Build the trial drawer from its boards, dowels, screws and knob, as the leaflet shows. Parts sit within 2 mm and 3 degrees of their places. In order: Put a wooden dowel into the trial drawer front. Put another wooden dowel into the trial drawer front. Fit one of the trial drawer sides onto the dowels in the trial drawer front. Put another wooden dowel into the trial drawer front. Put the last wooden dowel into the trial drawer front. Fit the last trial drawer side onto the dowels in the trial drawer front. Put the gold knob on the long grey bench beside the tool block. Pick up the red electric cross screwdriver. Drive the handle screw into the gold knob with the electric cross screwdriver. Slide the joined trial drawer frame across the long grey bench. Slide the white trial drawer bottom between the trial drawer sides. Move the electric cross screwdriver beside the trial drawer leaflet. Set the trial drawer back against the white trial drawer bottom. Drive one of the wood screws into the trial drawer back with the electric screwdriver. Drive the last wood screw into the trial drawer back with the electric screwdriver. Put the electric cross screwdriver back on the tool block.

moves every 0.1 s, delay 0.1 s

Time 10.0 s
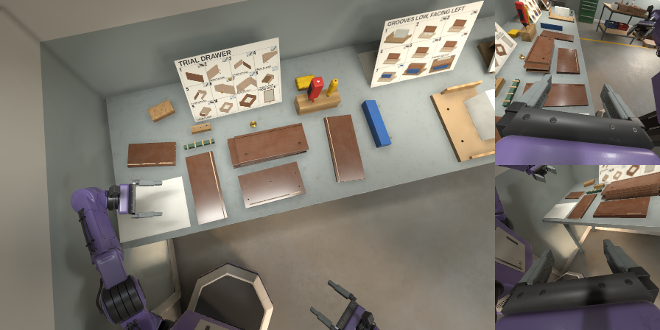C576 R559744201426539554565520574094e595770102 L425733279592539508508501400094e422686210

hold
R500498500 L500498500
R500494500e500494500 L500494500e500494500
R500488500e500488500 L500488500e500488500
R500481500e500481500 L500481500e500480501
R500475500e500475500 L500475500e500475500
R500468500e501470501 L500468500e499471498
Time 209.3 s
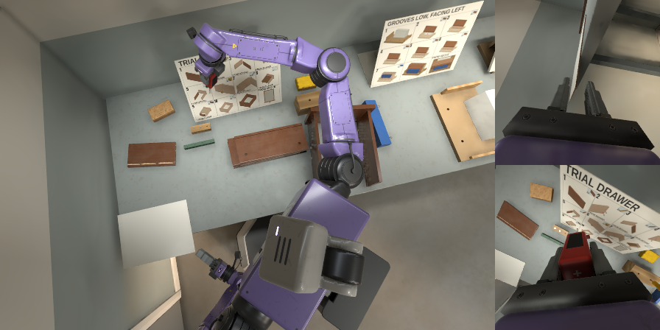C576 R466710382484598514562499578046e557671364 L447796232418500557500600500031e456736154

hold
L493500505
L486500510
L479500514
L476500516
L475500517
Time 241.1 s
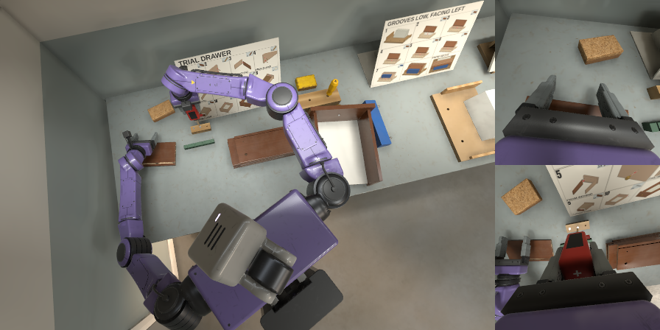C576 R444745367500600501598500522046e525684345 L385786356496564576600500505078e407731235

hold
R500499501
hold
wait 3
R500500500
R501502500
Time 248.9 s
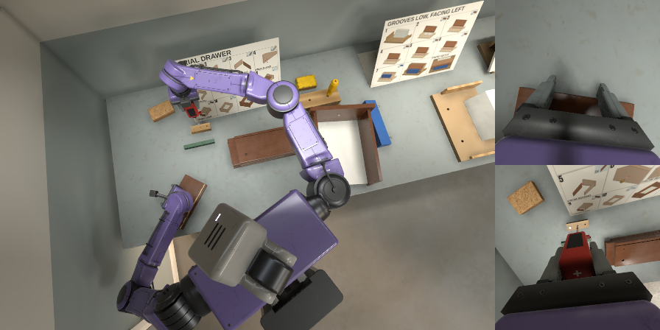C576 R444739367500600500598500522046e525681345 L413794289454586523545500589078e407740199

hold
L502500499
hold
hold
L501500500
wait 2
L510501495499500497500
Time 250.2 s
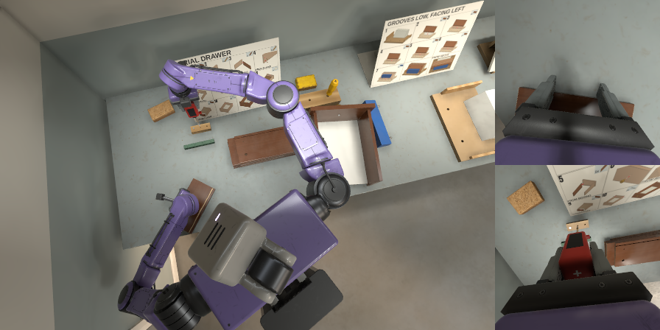C576 R444739367500600500598500522046e525681345 L423794284461590520545500590078e408741198

L534501480495495490500
L533502479495492490500
L532501478496489491500
L532501477496486491500
L532501477497484491500
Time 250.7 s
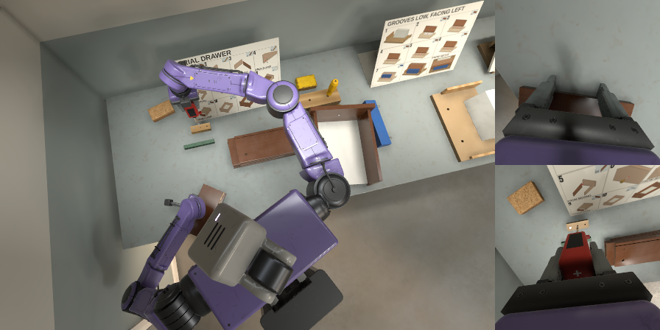C576 R444739367500600500598500522046e525681345 L436795277472595512538500593078e410743197

L533501478497482490500e514510494
L533501480497481490500e516511493
L534501482498481490500
L535501483498482490500
L536501485499482490500
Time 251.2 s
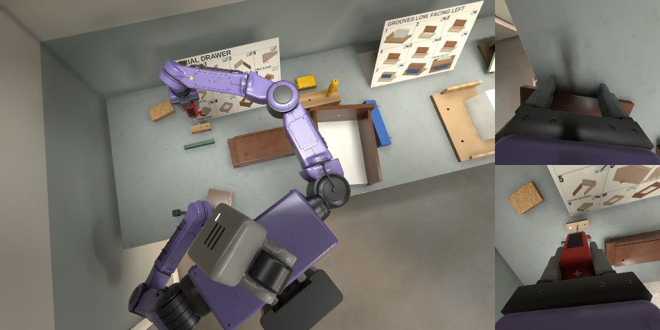C576 R444739367500600500598500522046e525681345 L449795269483599503515499599078e415747195

L537501487499482490500
L537500489500482490500
L538500491500482490500
L538500492501482491500
L538500494501482491500
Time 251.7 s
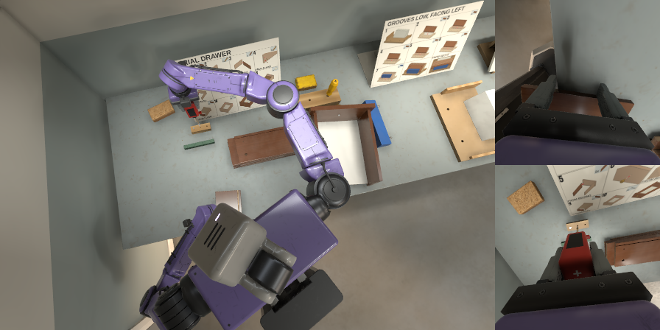C576 R444739367500600500598500522046e525681345 L463796264497600500491500600078e423751192

L539499496502482490500e533512486
L538499498502482490500e536511485
L538498500503482490500e537510485
L537498501503482491500e535507486
L534499502503484492500e533505487
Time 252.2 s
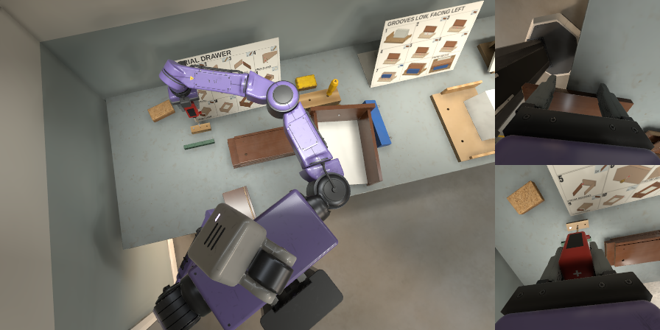C576 R444739367500600500598500522046e525681345 L478796263509600503466500594078e436755187

L524499502503488494500
L514500501
hold
hold
hold
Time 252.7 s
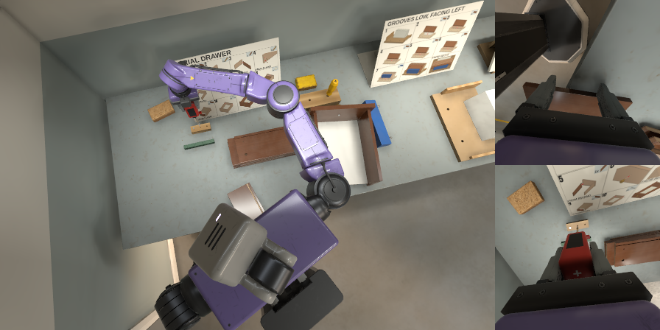C576 R444739367500600500598500522046e525681345 L487795264516598509452500588078e445756184

hold
hold
R501490499 L496495497
R502482497 L490490496499500501500
R508475489 L478481498498500504500
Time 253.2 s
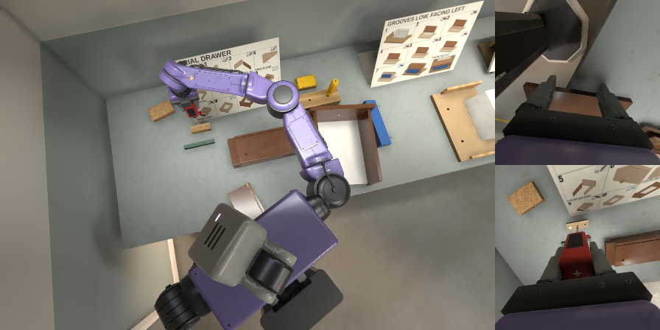C576 R444739367500600500598500522046e525681345 L487795264516598509452500588078e445756183

R514474480 L467474504496500507462
R520476474 L455473513494500512500
R521478472 L449475520492500516500
R519483475 L450481522491500516500
R515486480 L458485519492500514500
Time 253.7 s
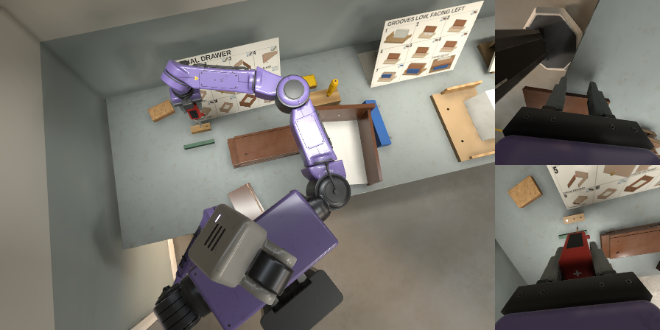C576 R449730360500600501598500522046e532676347 L474787266505600504452500588040e432755193

R509491486 L472491513495500509500
L485495506497500505500
hold
hold
hold
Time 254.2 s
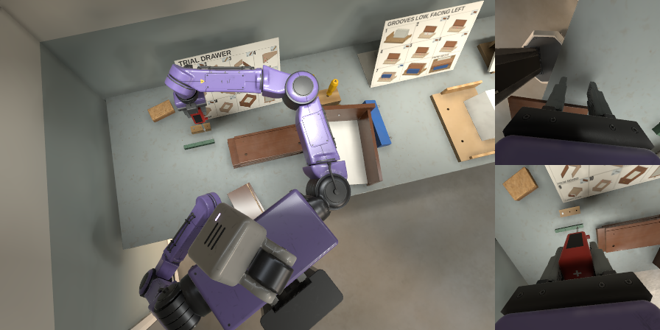C576 R453726355500600500598500522046e536674348 L463783271493600496452500588040e420750206

hold
B496500502
B484500509
L501499499 B468499519
B454499529
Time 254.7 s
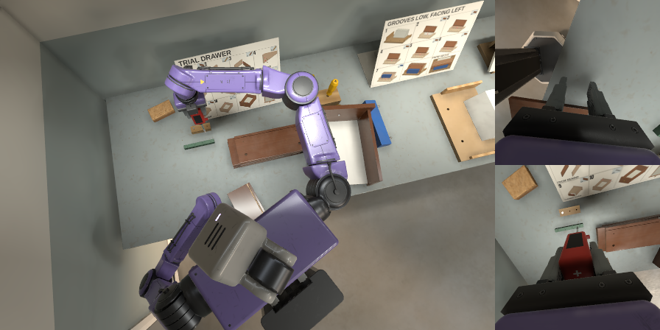C576 R453727354500600500597500523046e537674346 L463783269493600495452501587040e422750204

R503494492 B446498533
B444498533
B450499530
B462499521
B479500512
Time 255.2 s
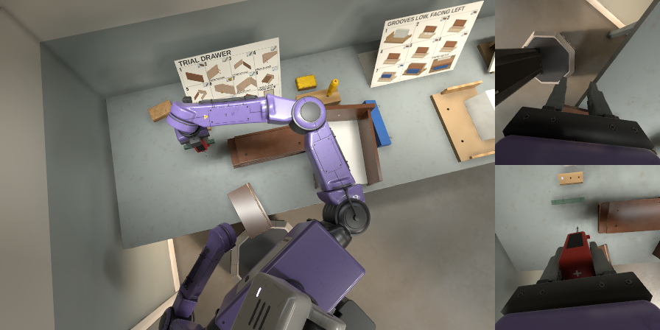C576 R457726325500600501594500533046e540674328 L476782242493600495442500582040e441750175

R498502505
hold
hold
hold
hold
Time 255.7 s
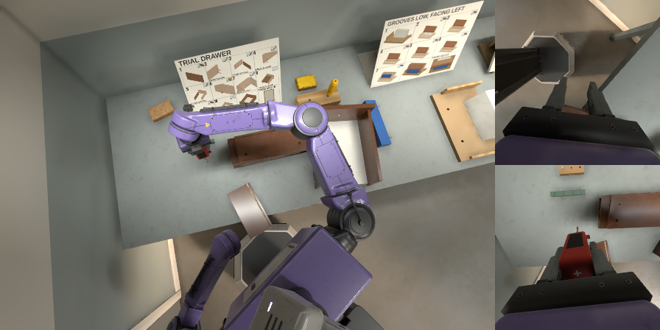C576 R457727321500600500594500535046e541674325 L479783239494600495441501581040e445750169

R502497497
hold
hold
hold
hold
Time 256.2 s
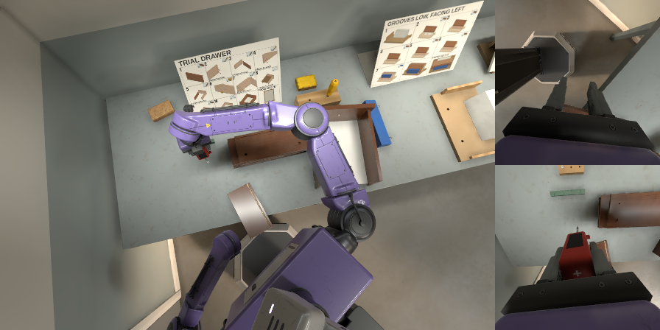C576 R458726321500600500594500535046e542674325 L479783238493600495441500581040e445750169

hold
L495503506502507508500
L488506515504514518500
L479508526506525530500
L474506534507532539500
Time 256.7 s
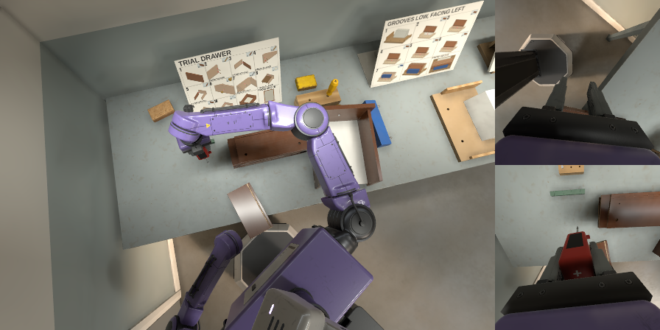C576 R458726321500600500594500535046e541674325 L478783240487599497445496584040e444750171

L472500538507539544500e476474547
L472494539507542547500e479472546
L475486536505544548500e482471542
L480480532503544548500e483471537
L487476528501544548500e485472530
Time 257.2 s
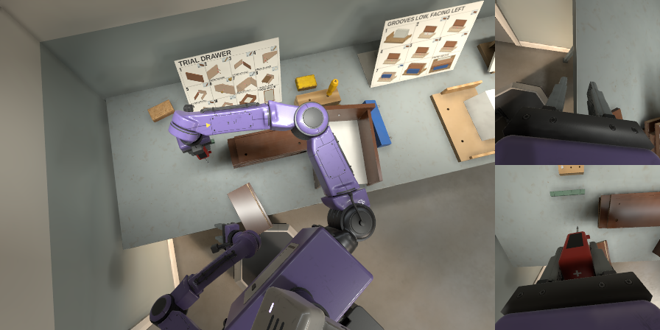C576 R458726321500600500594500535046e541674325 L467784254439576523502472596040e435740189

L494474523500544548500e487475521
L502473519500545548500e487477513
L508474513499545548500
L515477508499545548500
L520481502500544548500
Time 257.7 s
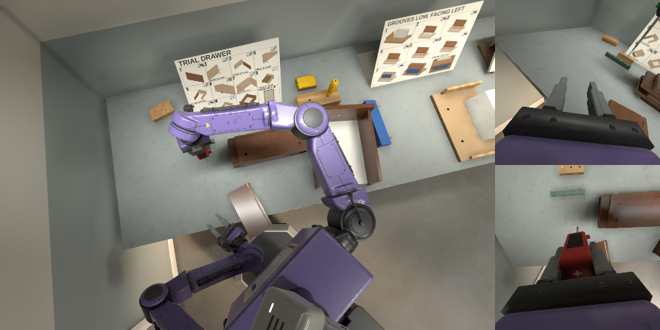C576 R458726321500600500594500535046e541674325 L464774263431531565568498573040e429730197

L526486497501544548500
L530492492502544548500
L532499487503544548500
L534507482504544548500
L534516477506544548500
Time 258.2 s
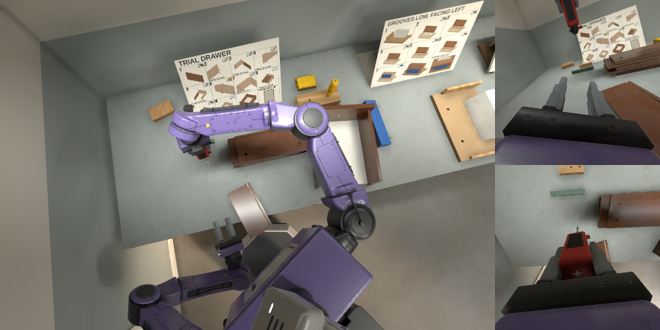C576 R458726321500600500594500535046e541674325 L474768262472497596582551525040e423720198

L533525473507544548500
L531535469510543548500
L528543467511542548500
L523549469513537544500
L518551475512532539500
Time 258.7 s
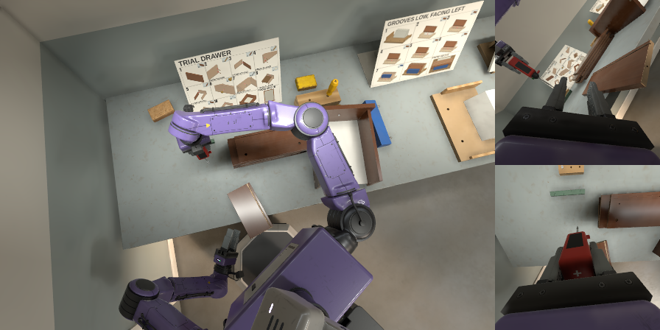C576 R458726321500600500594500535046e541674325 L487778252535491593537593495040e422712204

L517544489509522527500
L516534502505513516500
L513521507
hold
hold
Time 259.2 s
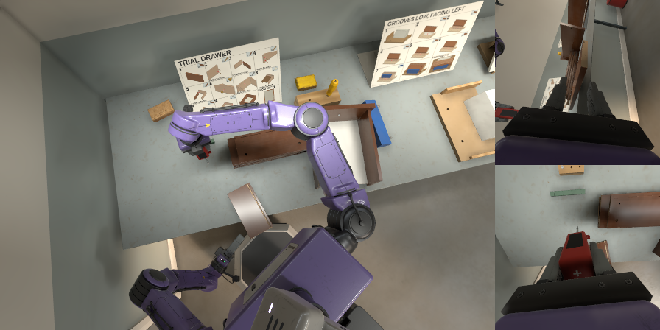C576 R458726321500600500594500535046e541674325 L494794248563499578501600500040e428717210

hold
hold
hold
hold
L505500507
L510500515500501500500
